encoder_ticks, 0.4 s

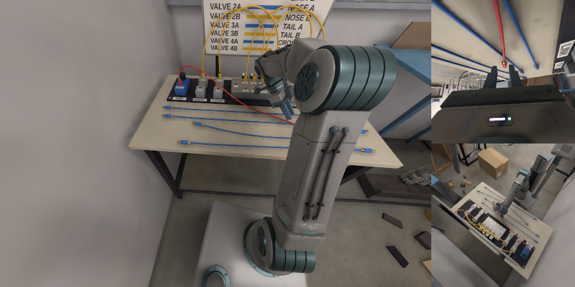R joints -10 24 4 92 -36 91 -49, 518 -23 50, -22 -63 -74, 95 -32 0, 25. Torso joints 250. Base. Camera -4 168 454, 59 14 -79, 24 -97 0
1929,2320,2088,3091,1643,3081,1490,25,250,0,0,2048

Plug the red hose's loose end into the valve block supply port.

1950,2302,2081,3126,1632,3050,1474,18,250,0,0,2048
